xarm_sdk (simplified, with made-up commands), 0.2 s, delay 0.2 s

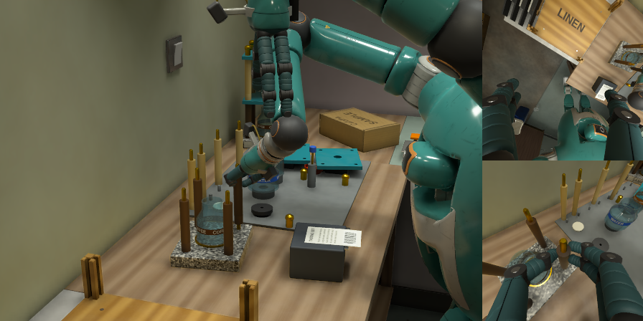R 466 -271 153, 34 -67 -66, -88 -47 3, 13, tips 0 -14 145, 12 16 146, -12 15 146. L 492 187 469, 0 0 -100, 0 -100 0, 126, tips 0 75 145, 12 -74 147, -12 -74 147. Base. Camera 671 1088 703, -14 -93 -34, -99 16 -1
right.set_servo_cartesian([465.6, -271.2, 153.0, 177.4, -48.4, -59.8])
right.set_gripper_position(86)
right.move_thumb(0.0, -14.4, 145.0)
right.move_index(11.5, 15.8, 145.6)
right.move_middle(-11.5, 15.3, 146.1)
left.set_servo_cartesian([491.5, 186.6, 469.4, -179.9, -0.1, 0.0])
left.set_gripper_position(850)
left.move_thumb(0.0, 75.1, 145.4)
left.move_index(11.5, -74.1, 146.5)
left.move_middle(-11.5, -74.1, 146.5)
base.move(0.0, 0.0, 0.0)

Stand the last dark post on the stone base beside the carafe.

right.set_servo_cartesian([464.9, -271.1, 147.1, 177.3, -48.3, -59.6])
right.set_gripper_position(2)
right.move_thumb(0.0, 4.0, 136.7)
right.move_index(11.5, 0.4, 139.0)
right.move_middle(-11.5, -1.3, 139.3)
left.set_servo_cartesian([491.7, 186.6, 468.3, -179.9, 0.0, 0.0])
base.move(-0.1, -0.1, 0.0)
